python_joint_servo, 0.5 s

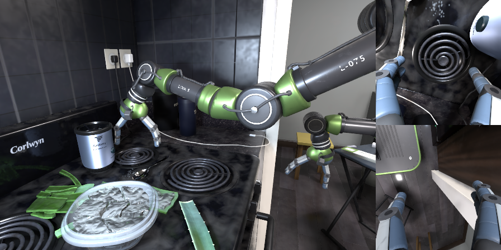R joints -1 -37 128 0 -114 0, 227 -218 761, 29 1 -96, 96 2 29, 126, tips 0 -75 146, 12 74 147, -12 74 147. L joints -11 50 56 -19 -71 -151, 792 122 974, 1 0 -100, 95 31 1, 126, tips 0 71 144, 12 -71 145, -12 -73 145. Torso joints 605. Camera 347 693 1254, 39 -87 -31, -92 -40 -3
right.servo_j([-0.020, -0.648, 2.241, 0.002, -1.991, 0.003])
right.gripper.move(0.126)
right.move_thumb(0.000, -0.075, 0.146)
right.move_index(0.012, 0.074, 0.147)
right.move_middle(-0.012, 0.074, 0.147)
left.servo_j([-0.185, 0.877, 0.984, -0.335, -1.233, -2.631])
left.gripper.move(0.126)
left.move_thumb(0.000, 0.071, 0.144)
left.move_index(0.012, -0.071, 0.145)
left.move_middle(-0.012, -0.073, 0.145)
torso.move(0.605)

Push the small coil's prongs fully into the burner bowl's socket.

right.servo_j([-0.023, -0.647, 2.239, 0.003, -1.990, 0.006])
left.servo_j([-0.198, 0.728, 1.514, -0.323, -1.602, -2.747])
left.move_thumb(0.000, 0.079, 0.143)
left.move_index(0.012, -0.078, 0.144)
left.move_middle(-0.012, -0.078, 0.145)
